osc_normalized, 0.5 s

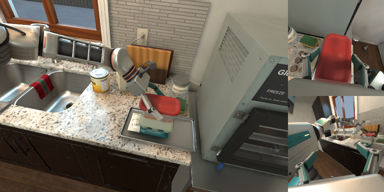R 358 -118 295, -12 99 -7, 99 12 1, 144. L 709 414 152, 51 -51 -70, -71 -71 0, 120. Camera 365 87 601, 46 61 -65, 83 -55 7

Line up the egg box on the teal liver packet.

[0.000, 0.000, 0.000, 0.000, 0.000, 0.000, -1.00, -0.299, 0.291, -0.270, -0.024, -0.031, 0.002, -0.80]
